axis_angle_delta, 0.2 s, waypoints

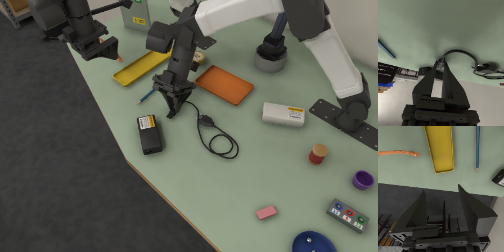R 398 -298 127, -1 -5 -100, -4 100 -5, 75. L 353 -74 15, 56 12 -82, -21 98 0, 17. Camera 699 357 643, -41 -45 -79, -71 71 -3

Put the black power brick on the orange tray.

right position: 1.2 4.7 -1.0; rotation: 0.31 -0.44 0.84 14.7
left position: -0.2 0.3 3.7; rotation: 0.01 -0.02 -1.00 16.1; gripper: 0.8
